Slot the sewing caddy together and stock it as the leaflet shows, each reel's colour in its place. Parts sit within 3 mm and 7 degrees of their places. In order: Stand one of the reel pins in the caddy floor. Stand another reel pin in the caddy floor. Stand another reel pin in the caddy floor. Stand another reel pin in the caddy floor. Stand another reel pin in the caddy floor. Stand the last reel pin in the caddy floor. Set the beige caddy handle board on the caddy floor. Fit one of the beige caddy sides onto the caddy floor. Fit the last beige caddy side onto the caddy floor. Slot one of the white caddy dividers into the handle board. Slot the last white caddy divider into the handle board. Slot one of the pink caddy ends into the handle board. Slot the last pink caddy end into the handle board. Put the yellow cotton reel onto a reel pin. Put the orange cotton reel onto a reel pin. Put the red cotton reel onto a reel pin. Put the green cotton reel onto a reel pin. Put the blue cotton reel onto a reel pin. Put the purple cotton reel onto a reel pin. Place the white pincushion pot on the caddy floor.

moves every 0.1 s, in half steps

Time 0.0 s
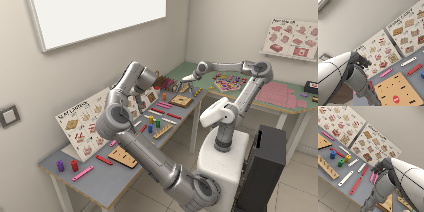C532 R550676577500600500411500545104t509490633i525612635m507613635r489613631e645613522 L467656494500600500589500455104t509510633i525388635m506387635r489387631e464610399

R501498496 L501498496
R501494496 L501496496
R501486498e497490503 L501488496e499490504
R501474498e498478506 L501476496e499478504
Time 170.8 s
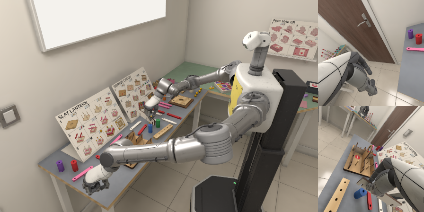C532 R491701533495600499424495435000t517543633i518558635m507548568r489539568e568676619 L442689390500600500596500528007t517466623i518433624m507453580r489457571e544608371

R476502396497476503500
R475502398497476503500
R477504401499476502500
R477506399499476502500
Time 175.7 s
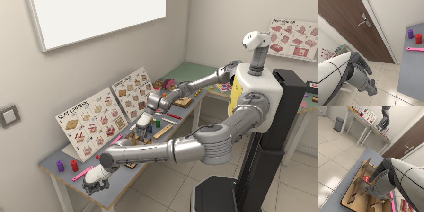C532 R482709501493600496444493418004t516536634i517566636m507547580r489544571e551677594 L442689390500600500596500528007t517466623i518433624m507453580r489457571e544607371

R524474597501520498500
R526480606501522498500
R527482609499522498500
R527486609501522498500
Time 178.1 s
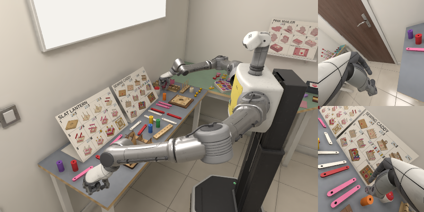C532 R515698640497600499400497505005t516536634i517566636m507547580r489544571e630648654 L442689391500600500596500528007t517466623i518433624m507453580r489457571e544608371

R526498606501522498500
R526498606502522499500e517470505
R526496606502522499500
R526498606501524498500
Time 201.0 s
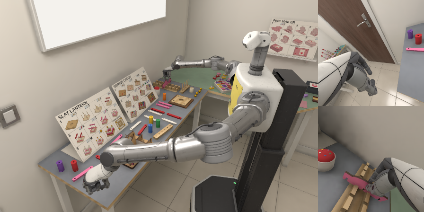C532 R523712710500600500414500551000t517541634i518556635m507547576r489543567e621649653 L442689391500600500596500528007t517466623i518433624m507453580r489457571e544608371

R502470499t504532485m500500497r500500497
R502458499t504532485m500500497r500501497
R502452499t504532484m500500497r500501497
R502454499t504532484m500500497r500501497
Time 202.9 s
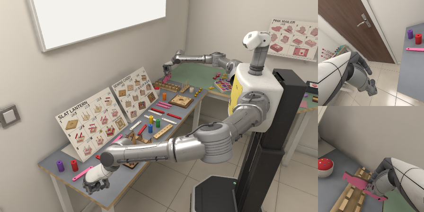C532 R523700710500600500414500551000t517541634i518557635m507548568r489539568e623643655 L442689391500600500596500528007t517466623i518433624m507453580r489457571e544608371

R496490474500494500500
R491484448500488500500
R486484422500482500500
R481488402500478500500e514486502
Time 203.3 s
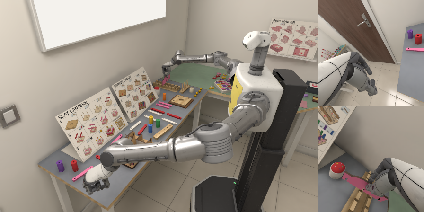C532 R520698697500600500409500542000t517541634i518557635m507548568r489539568e625641655 L442689391500600500596500528007t517466623i518433624m507453580r489457571e544608371

R478490395498476499500
R477492392498476499500
R477492392498476501500
R477494391498474501500
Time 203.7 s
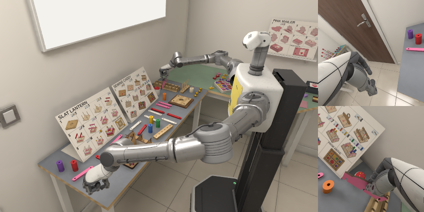C532 R514696674500600500403500525000t517541634i518557635m507548568r489539568e627639655 L442689391500600500596500528007t517466623i518433624m507453580r489457571e544608371

R477494392498474499500
R477496392498476499500
R477496392498476499500
R477496392498474501500
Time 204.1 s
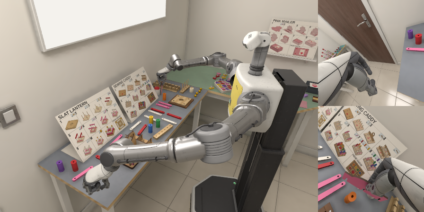C532 R509696651500600500400500507000t517541634i518557635m507548568r489539568e624642655 L442689391500600500596500528007t517466623i518433624m507453580r489457571e544608371

R475496392498474501500
R477498392498476499500
R477496392498476499500
R479498393498476499500
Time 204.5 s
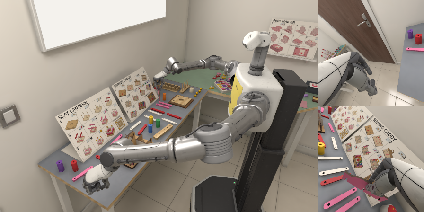C532 R503695627500600500401500488000t517541634i518557635m507548568r489539568e615648653 L442689391500600500596500528007t517466623i518433624m507453580r489457571e544608371

R477498392498476501500
R476498394498476501500
R478498395498476499500
R479498393498476499500
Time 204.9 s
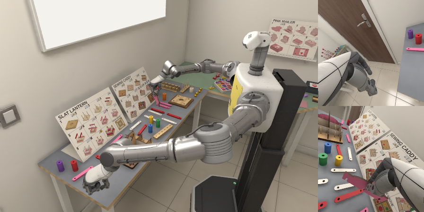C532 R498696604501600499405500470000t517541634i518557635m507548568r489539568e604655649 L442689391500600500596500528007t517466623i518433624m507453580r489457571e544608371

R477498392498476501500
R476500394498476501500
R478500395498474501500
R478500395498474499500
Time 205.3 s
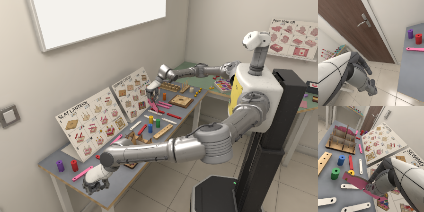C532 R492696580501600498412500453000t517541634i518557635m507548568r489539568e589661642 L442689390500600500596500528007t517466623i518433624m507453580r489457571e544608371

R478500395498476499500
R476500394499476502500
R476500394499476502500
R478500395498476501500
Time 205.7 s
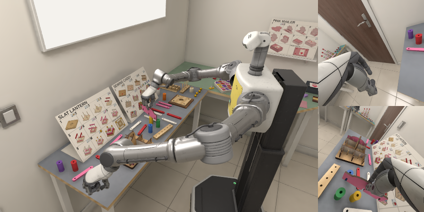C532 R486696557501600498422500437000t517541634i518557635m507548568r489539568e573665631 L442689390500600500596500528007t517466623i518433624m507453580r489457571e544608371

R478502397498476501500
R478502397498476501500
R478502395498476499500
R478504395500476500500
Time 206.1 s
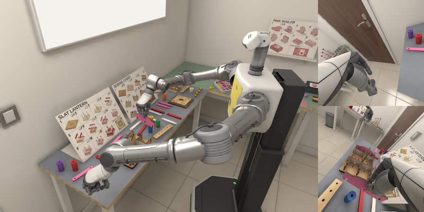C532 R480698534502600498435500424000t517541634i518557635m507548568r489539568e559666617 L442689390500600500596500528007t517466623i518433624m507453580r489457571e544607371

R478506397499478502500
R480508404498478501500
R485510424498482501500
R490510446498488501500
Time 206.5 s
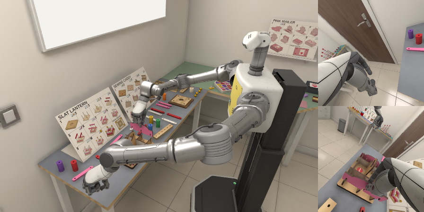C532 R476700514502600498447499415000t517541634i518557635m507548568r489539568e548665601 L442689390500600500596500528007t517466623i518433624m507453580r489457571e544607371

R497506472499494502500
R502500494499498502500
hold
hold
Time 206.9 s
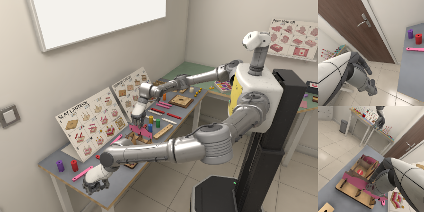C532 R475701512502600498449499414000t517541634i518557635m507548568r489539568e546666598 L442689390500600500596500528007t517466623i518433624m507453580r489457571e544607371

hold
hold
R501498502
R501498504
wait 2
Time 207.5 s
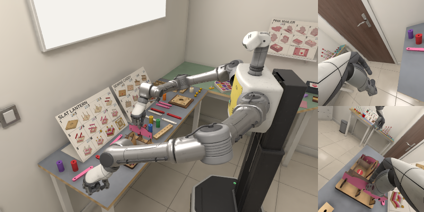C532 R475701512502600497449499414000t517541634i518557635m507548568r489539568e546666598 L442689390500600500596500528007t517466623i518433624m507453580r489457571e544607371

hold
R504510501
R506520502
R503526503
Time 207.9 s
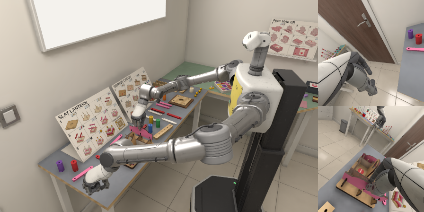C532 R475704512502600498449499414000t517541634i518557635m507548568r489539568e547667598 L442689390500600500596500528007t517466623i518433624m507453580r489457571e544607371

R503528503
R504528501
R502526501
R501526502
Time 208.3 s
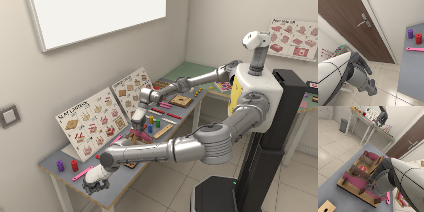C532 R475710512502600497449499414000t517541634i518557635m507548568r489539568e548670598 L442689390500600500596500528007t517466623i518433624m507453580r489457571e544607371

R503526503
R504516501
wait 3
Rt503517494i502483493r500499501
Rt500499500i500499500r500500499
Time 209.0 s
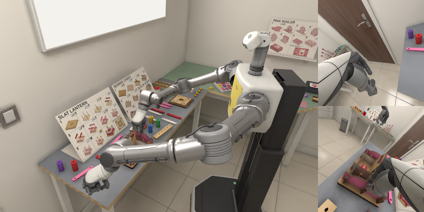C532 R476713512502600497449499414000t517541634i518557635m507548568r489538569e549672597 L442689390500600500596500528007t517466623i518433624m507453580r489457571e544607371

Ri501500500r500501500
Ri501500500r500501500
Rt500500499i500501499
hold
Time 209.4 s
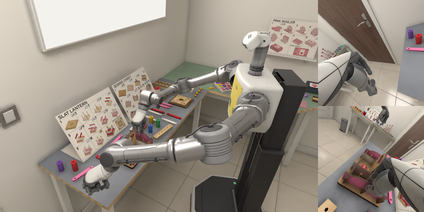C532 R476713512502600497449499414000t517539634i518559636m507548568r489539569e549672597 L442689390500600500596500528007t517466623i518433624m507453580r489457571e544607371

Rt499496499i499505499m500500501
Rt499495501i499508500m500501504r500502501
Rt499496501m500500505r500503502
Rt500500501i499503501m500498507r500503502
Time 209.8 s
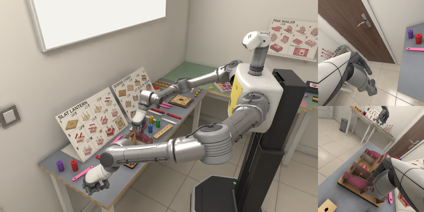C532 R476713512502600497449499414007t516534634i517566635m507549572r489541570e549672597 L442689390500600500596500528007t517466623i518433624m507453580r489457571e544607371

Rm500499504
Rr500501501
Rm499500502
hold
Rm500500502
Rm500500502
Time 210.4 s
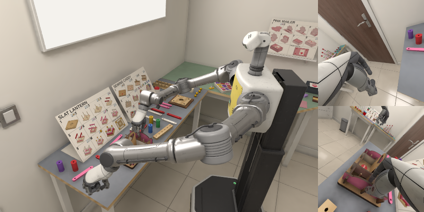C532 R476713512502600497449499414005t516535635i517566636m507547578r489543571e549672597 L442689390500600500596500528007t517466623i518433624m507453580r489457571e544607371

R501484502m500500502
R501458502m500500502
R502432501
R504412501
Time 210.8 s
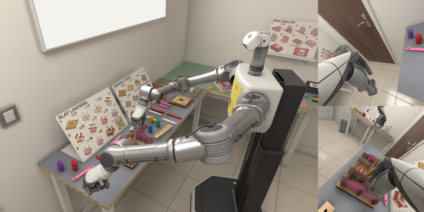C532 R475703512502600497449499414005t516535635i517566636m507547580r489543571e547668598 L442689390500600500596500528007t517466623i518433624m507453580r489457571e544607371

R503412503
R502426501
R502452501
R501480502
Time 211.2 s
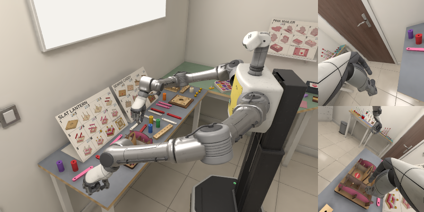C532 R476690512501600497449499414005t516535635i517566636m507547580r489543571e544661599 L442689390500600500596500528007t517466623i518433624m507453580r489457571e544607371

R501494502
hold
hold
B500502498
B501508493
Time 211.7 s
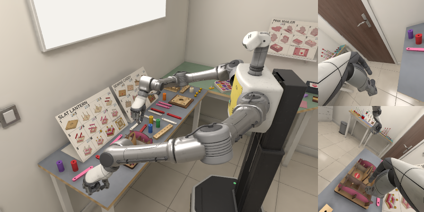C532 R475690513502600497449499414005t516535635i517566636m507547580r489543571e544660599 L441689391500600500596500528007t517466623i518433624m507453580r489457571e544607371

B502517487
B503526480
R501500496 B504535473
B505542467
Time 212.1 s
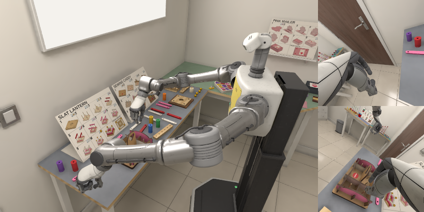C532 R474690512502600497445498417005t516535635i517566636m507547580r489543571e547660594 L434689392500600500597500523007t517466623i518433624m507453580r489457571e534608366

B506548462
B507554458
B507558454
B508560452
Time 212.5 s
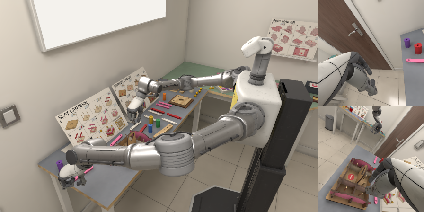C532 R470690510501600497435499424005t516535635i517566636m507547580r489543571e553660583 L417689396500600500599500511007t517466623i518433624m507453580r489457571e511608358

B508562451
B509563450
B508561452
B508558454
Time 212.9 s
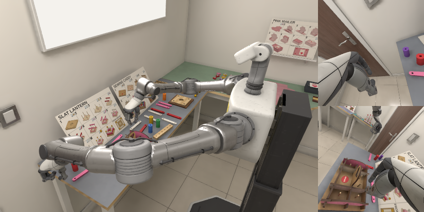C532 R464690509501600497423499436005t516535635i517566636m507547580r489543571e558660568 L392689405500600501600500495007t517466623i518433624m507453580r489457571e483607353

B507554457
B506549461
B505543466
B504536471
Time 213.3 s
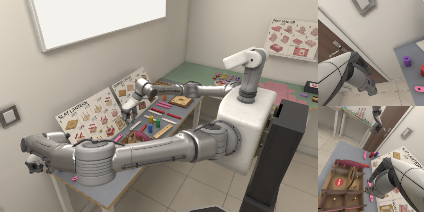C532 R460690509500600497416499446005t516535635i517566636m507547580r489543571e561660557 L376689414500600501598500483007t517466623i518433624m507453580r489457571e460607351

B503528478
B502519485
B501510492
hold
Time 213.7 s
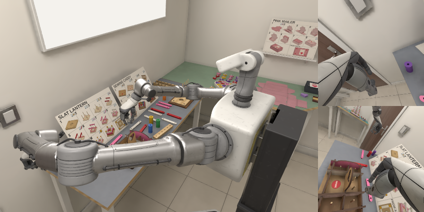C532 R459690509500600497414499450005t516535635i517566636m507547580r489543571e561660552 L370689418500600501597500478007t517466623i518433624m507453580r489457571e451607352

hold
hold
hold
hold
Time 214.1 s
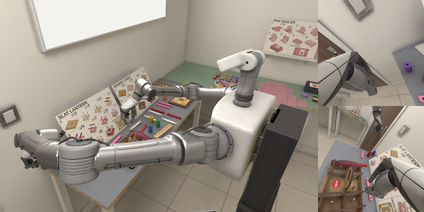C532 R459690509500600497414499450005t516535635i517566636m507547580r489543571e561660551 L370689419500600500597500478007t517466623i518433624m507453580r489457571e451607352

R508500508500508500500t500497500i500502500
R515502521500518500500t499494500i500506500
R521502528500528500500t499491500i500509500
R523504531500534500500t498490500i499511500
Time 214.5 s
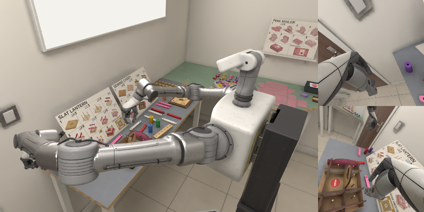C532 R461690512500600497408499461014t515530635i517572636m507547580r489543571e565662553 L370689418500600501597500478007t517466623i518433624m507453580r489457571e451607352

R524506535500536500500t498491500i499510500
R524506535502536501500
R524506535502536499500
R524506535501536498500
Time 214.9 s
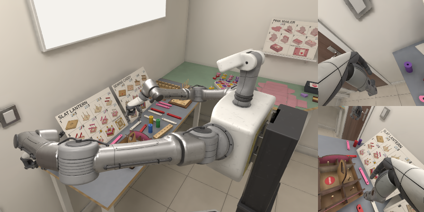C532 R466692520500600497401499488027t514521635i516581636m507547580r489543571e571666555 L370689418500600501597500478007t517466623i518433624m507453580r489457571e451607352

R524504535500536500500
R524506535502536501500 L504496501
R524506535502536499500
R524506535501534498500
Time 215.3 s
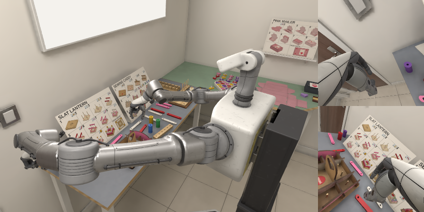C532 R470693528499600498401499515028t514521635i516581636m507547580r489543571e576670555 L370689418500600501597500478007t517466623i518433624m507453580r489457571e451607352

R522506535501534498500
R524508535502536499500
R524508535502536499500
R524506535500536500500
